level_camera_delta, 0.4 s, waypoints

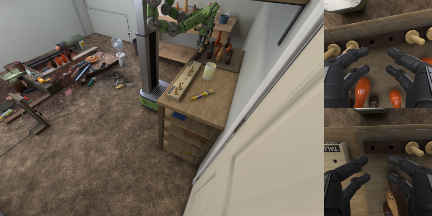R 379 562 1314, 0 100 -1, 47 1 88, 31, tips 18 -24 147, 18 23 146, -18 23 147, -18 -23 146. L 491 569 1529, -1 100 -1, 63 1 77, 31, tips 19 23 146, 18 -23 146, -18 -23 147, -18 23 147. Base. Camera 1514, 1 75 66, 100 -1 0

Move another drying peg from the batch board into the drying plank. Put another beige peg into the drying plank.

R541530596501499500501t500500499i500500500m500500500r500500500 L542524592501479499499t500500500i500501500m500500500r500500500 B500500500
